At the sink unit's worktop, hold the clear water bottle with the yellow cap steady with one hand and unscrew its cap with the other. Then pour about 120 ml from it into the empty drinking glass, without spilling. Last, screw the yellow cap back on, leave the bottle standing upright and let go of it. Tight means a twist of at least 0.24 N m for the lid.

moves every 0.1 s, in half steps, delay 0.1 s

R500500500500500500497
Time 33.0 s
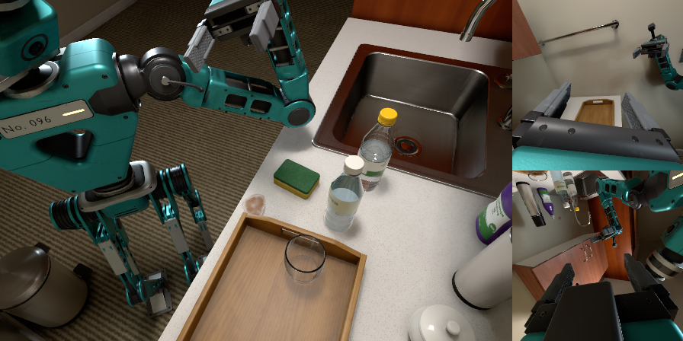C552 R422558295580507560440497580094e350621278 L486556341477507403410537524094e517623394

R504500504503498501500 L504502504501502502500
R511500512507496501494 L513506513504504503500
R521500523513492503500 L527512527506506504500
R530500537518488504497 L538516539508510507500
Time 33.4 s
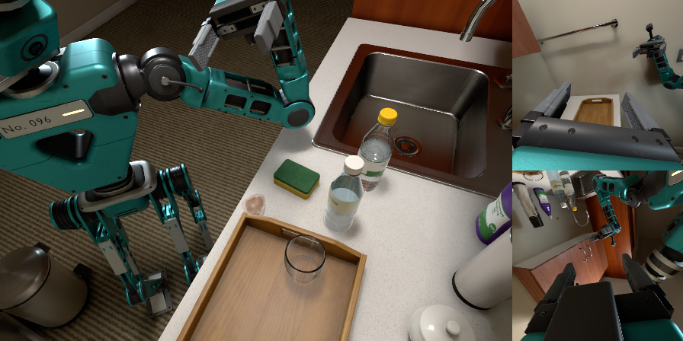C552 R424558298578504563437493578088e352622279 L489557344474510404410535527094e516625394

R541500546523482506500 L550524551512512510500
R551500557530478510496 L562530561514514511500e491510518
R559500564533476512500 L569536566516514510500e487508545
R561500568532476515496 L571538565516512510500e484504562
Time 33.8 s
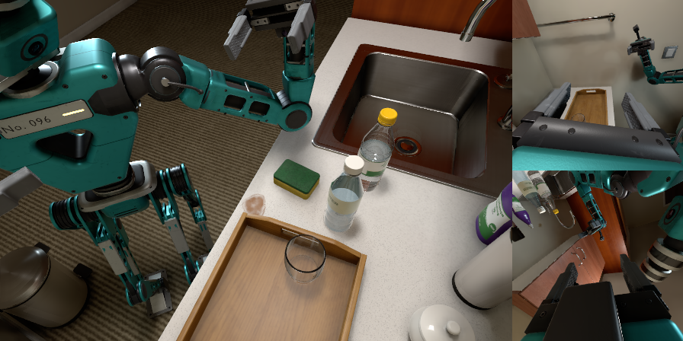C552 R435558310567495574427473563081e363624283 L502564357464516408412525540094e514627398

R560500566532474520500 L572540562517510512500e482500567
R562502565530474523494 L571544561516508510500e482494567
R561504563527476527500 L569544557513506509500e477488574
R557504559524480530500 L568544551513504509500e470478587
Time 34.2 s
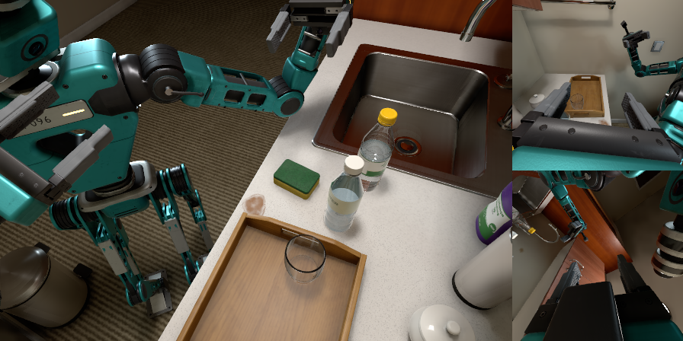C552 R448559324553487584424448539071e376625288 L518573370456523413413513548094e510626413

R555504555523482533494 L567548544513500507500e465470590
R560508557523484540500e529472503 L570556541510496506500e465464582
R564510555523486549494e520458490 L573562537510492506500e470466565
R562512547520492557500e514448484 L573568530510486506500e481476539
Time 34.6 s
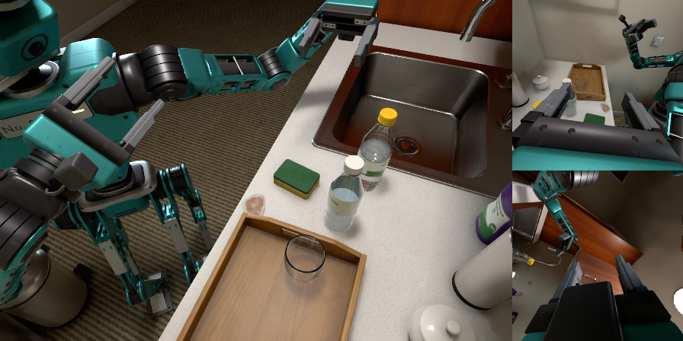C552 R462560337546486588441421518059e383619290 L533585380455527415412504547094e503619430

R557514541518500563495e511446486 L573574521507482505500e484486526
R549516531515508566500 L571578511502478504500e480494523
R542518521513514565500 L564580503499472503500e479512515
R534518510510520564500 L557580493499468503500
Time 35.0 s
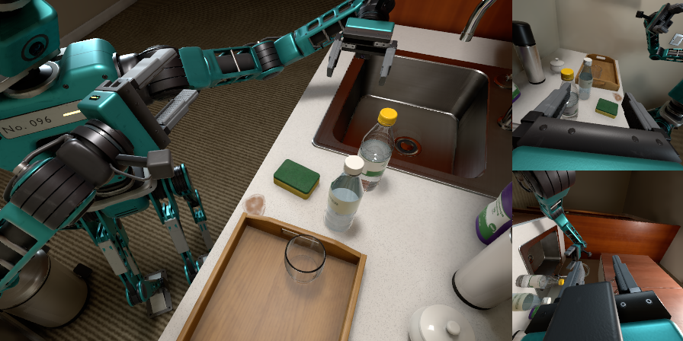C552 R473564344553499585486401508054e385606286 L548601383469527409405500533094e499618434

R523516502507522559500 L551574485496468502500
R514512497505522549500 L541562484494470501500
R509510495504520538497 L530548485496476500500
R506508495502514526500 L519532488498484501500
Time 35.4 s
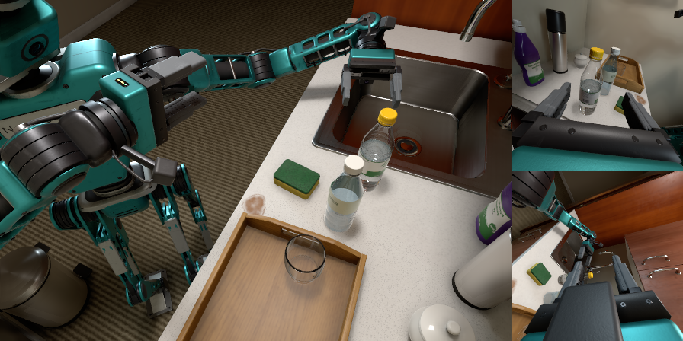C552 R477567344562518576524403502054e381592282 L558615380488523403401500512094e494626434

R504504496501508515500 L510518493498490501500
R501502497501504506500
hold
hold
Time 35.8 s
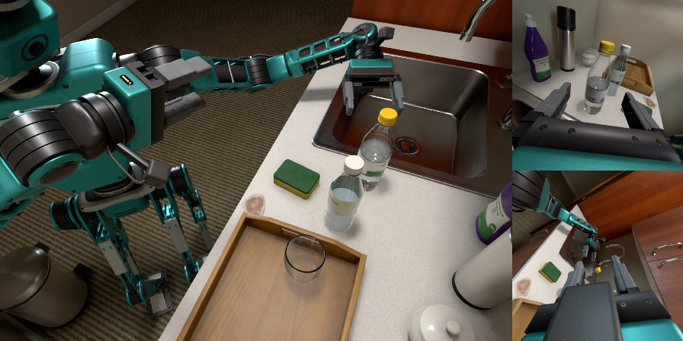C552 R477567343564521574531405501051e380589281 L559617379493522403400500508094e493628434

hold
hold
hold
L499504489
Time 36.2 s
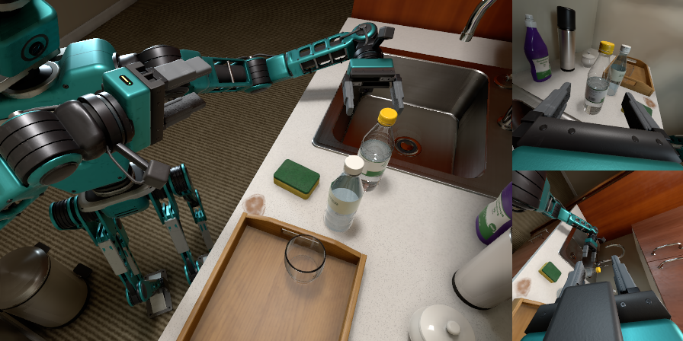C552 R477567343564521574531405501051e380589281 L559617379493522403400500508094e493628434

L496510479
L495520464
L494526452
L492532439
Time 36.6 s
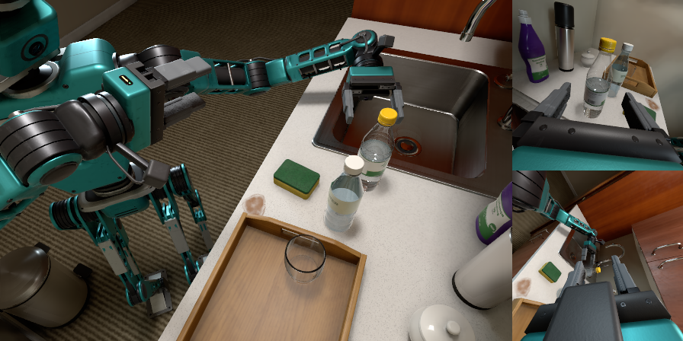C552 R477567343564521574531405501051e380589281 L558621371492522403400500508094e492631432

L493534432
L494530431
L495524437
L495516451
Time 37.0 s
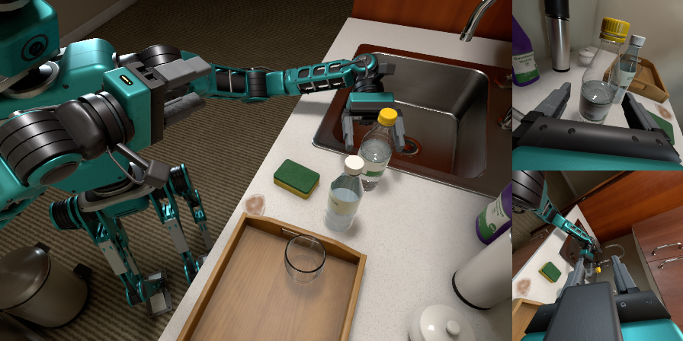C552 R477567343564521574531405501051e380589281 L556628357492522403400500508094e492635428

L497510463
L499504476
L500502487
L499502494
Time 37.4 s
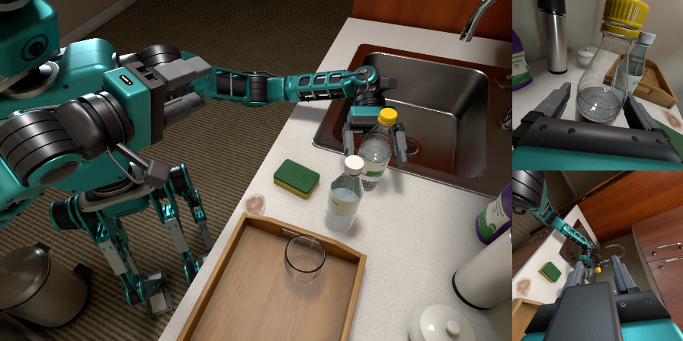C552 R477567343564521574531405501051e380589281 L556629351492522403400500508094e492636427

L499500498
hold
L500500500500500500496
L500500500
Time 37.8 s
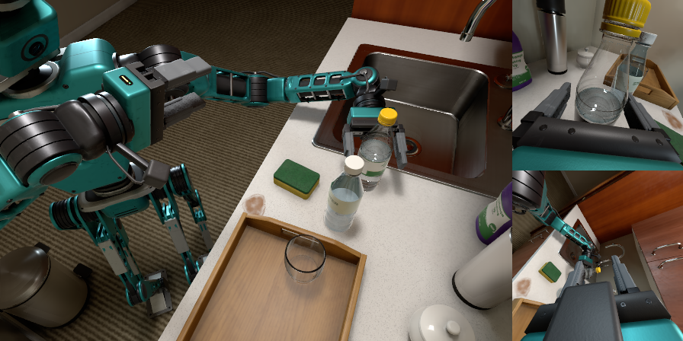C552 R477567343564521574531405501051e380589281 L556629350493522403400500508093e492636427

L500500500500500500496
L500500500499500498496
hold
L500500500500500500496
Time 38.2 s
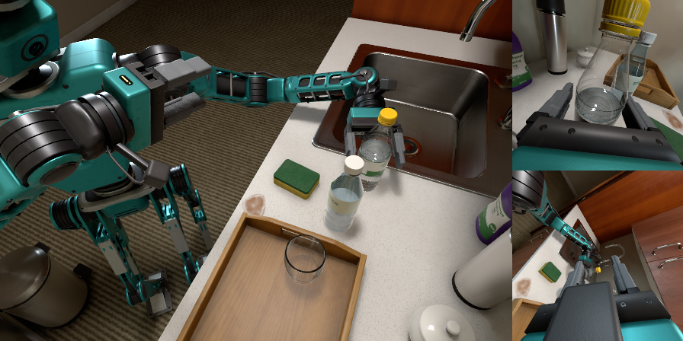C552 R477567343564521574531405501051e380589281 L556629350493522403400500508086e492637427

hold
L500500500500500500496
hold
L500500500500500500496
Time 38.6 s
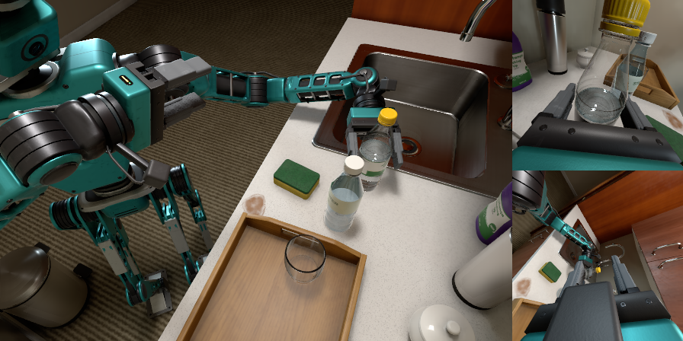C552 R477567343564521574531405501051e380589281 L556629350493522403400500508078e492637427

hold
L500500500500500500496
hold
L500500500500500500496
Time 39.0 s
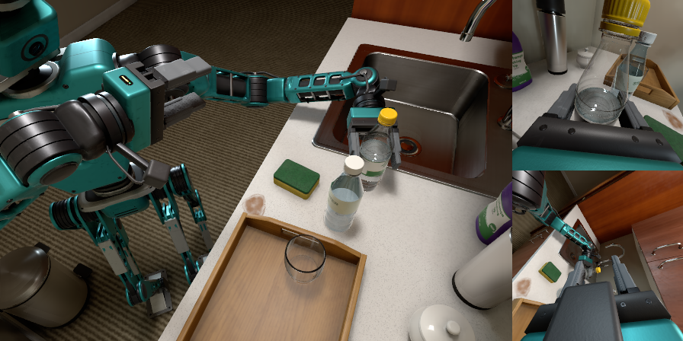C552 R477567343564521574531405501051e380589281 L556629350493522403400500508070e492637427

hold
L500500500500500500496
hold
L500500500500500500496
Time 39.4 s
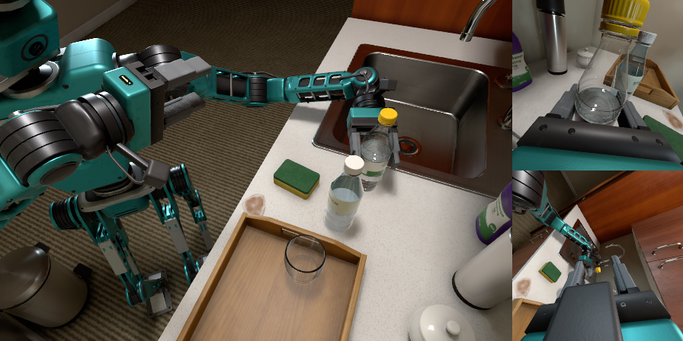C552 R477567343564521574531405501051e380589281 L556629350493522403400500508064e492637427

hold
L501500502500500500496
L501500502501500502496
hold
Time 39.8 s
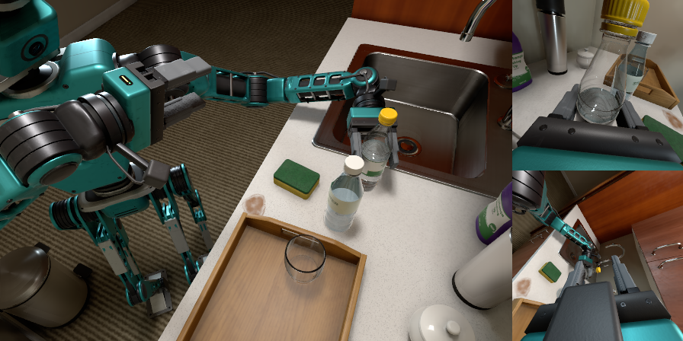C552 R477567343564521574531405501051e380589281 L556629350493522403400500508060e492636427

L500500500500500500496
L500500500500500500496
L500500500500500500505
hold
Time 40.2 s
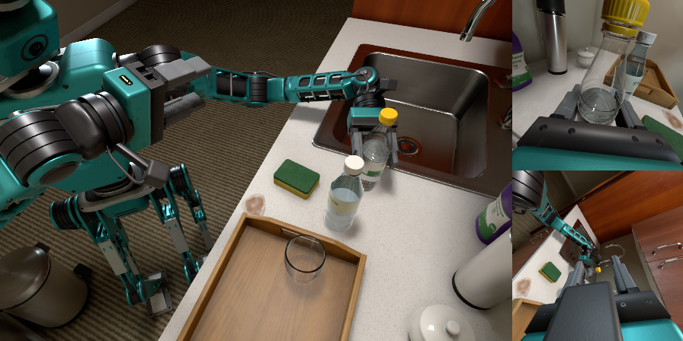C552 R477567343564521574531405501051e380589281 L556629350493522403400500508057e492636427

L500500500500500500505
hold
hold
L500480500
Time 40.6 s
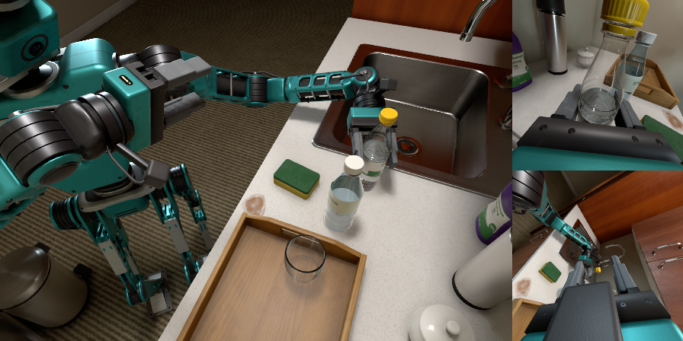C552 R477567343564521574531405501051e380589281 L556629350493522403400500508056e492636427

L500462500
L500450500
L500452500
L500470500
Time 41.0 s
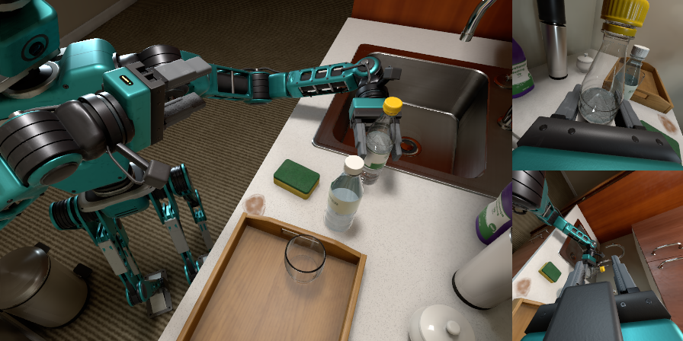C552 R477567343564521574531405501051e380589281 L556620350492523403400500508056e495633427

hold
hold
R500502500502502504500 L491496500499502498500
R500504500503504510500 L482492500501504497500
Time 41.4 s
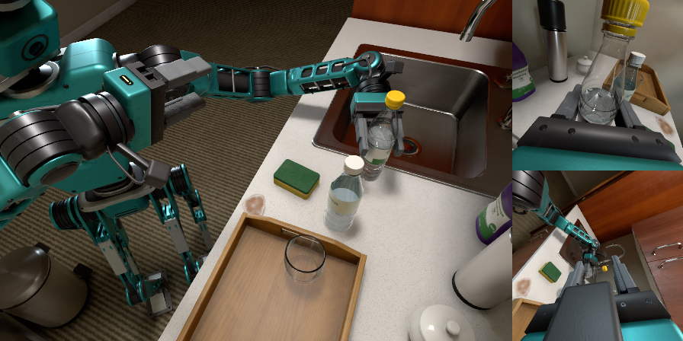C552 R477567343564522574532405500051e380589281 L555619350492522403400500508056e495633428

R501508497504506516500 L471490501503508496500
R501512497506508521500 L460486500504514494500
R500512496507510528500 L445482498506518490500
R499514494506512530500 L433480496507522487500
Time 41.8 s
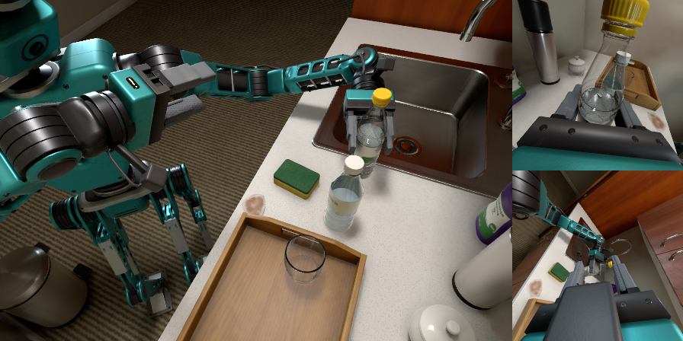C552 R478570343564529571547412494051e379584281 L547616350484526405402505517056e494633429

R498514492506516533500 L424480491505524488500
R498514492504516534500 L419482487505524488500
R496512488500518531500 L418484483507524487500
R494512488497518530500 L418486479507524487500e500490509
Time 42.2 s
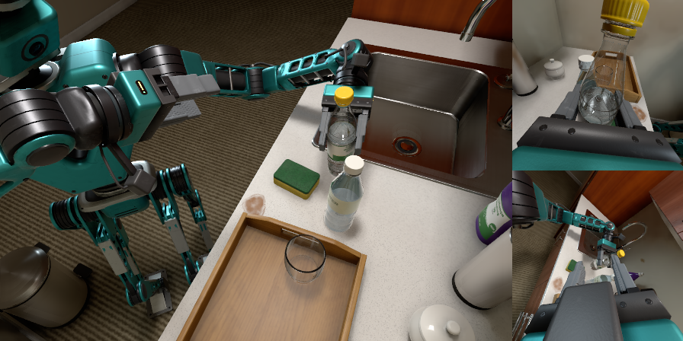C552 R477573341564543564565426484051e377574282 L529613348471533410407513535056e492633431

R493510486497520530500 L419488474507524487500
R492508484495522530500 L420490471508524489500
R490508480492522529500 L421492468508524489500
R487506479491522527500 L424494465505522488500
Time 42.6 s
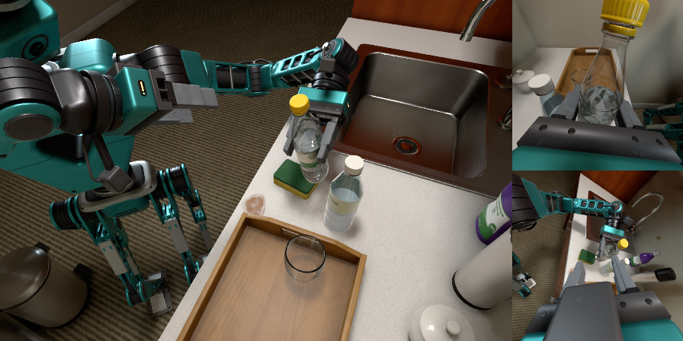C552 R476575337562559552577442475051e375562285 L511611341458541419416518552056e494630431

R486506478488522526500 L426496461505520488500
R486506476486524525500 L426498461506520490500
R484502477483524524500 L427500458506520490500e532472488
R482500473480522523500 L431502456504520491500e537466484
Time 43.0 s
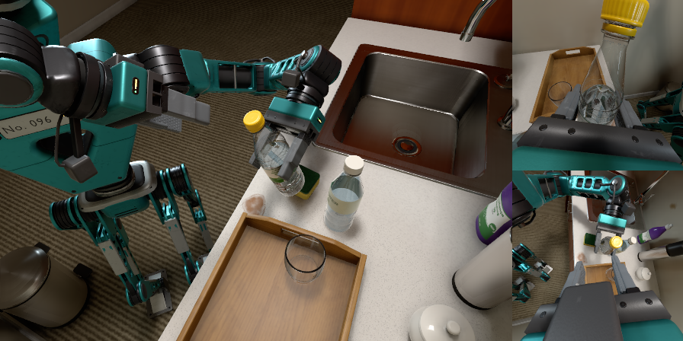C552 R472576332557575535582454466051e373551290 L495611333450548428427521565056e500626428

R479500472480520522500 L435502456504518491500e541462479
R481500471479520520500 L441502458504516491500
R483498475480518517500 L451502464504512491500
R485496479482514513500 L463502472504510494500
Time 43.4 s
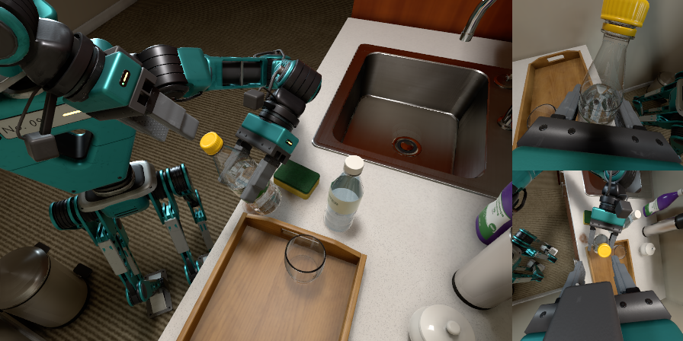C552 R468576326548587514583461460051e373542297 L482612324445554437437523575056e508618423

R487498484488510511500 L474500480501506497500
R493498490490506507500 L484498486499504498500
L494498492
L499498498
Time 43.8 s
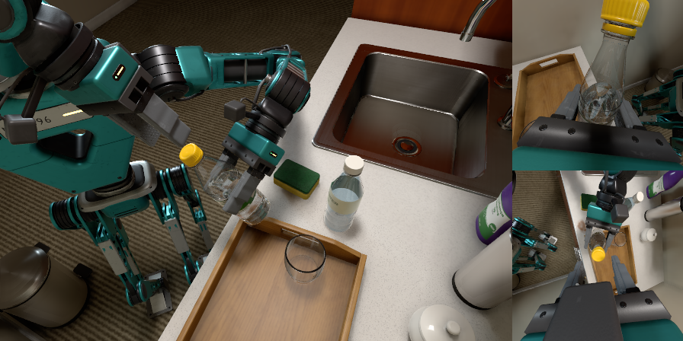C552 R467575324544590505583462458051e373539301 L477612321443555439441524577056e512614420

hold
L500500500501500497500
hold
hold
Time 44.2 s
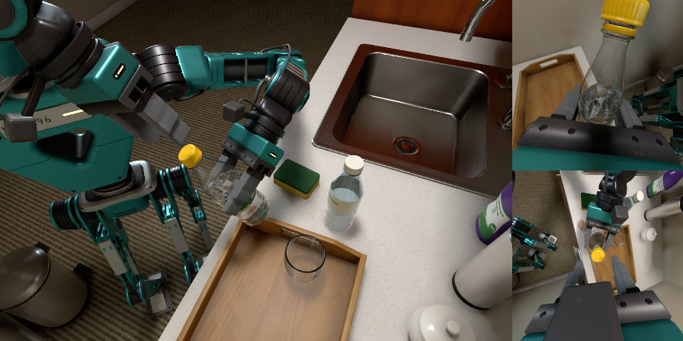C552 R467575324544590505583462458051e373539301 L477612320444556439441524577056e512614420

R504514500 L501498502
R512528501
R519538502
R520540503
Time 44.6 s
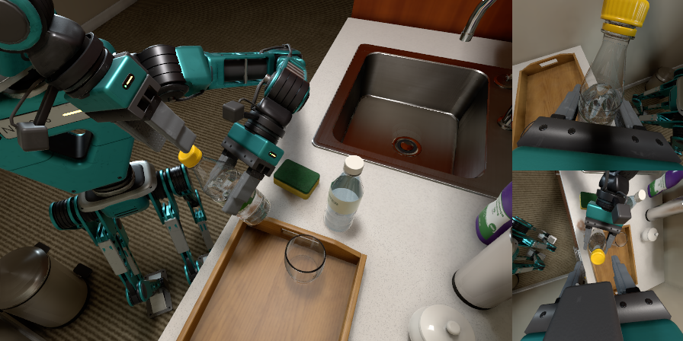C552 R469580324544590506583462458051e375540300 L477612321444556439441524577056e512614420

R515534504 L500498500
R510520502
R504508500
hold
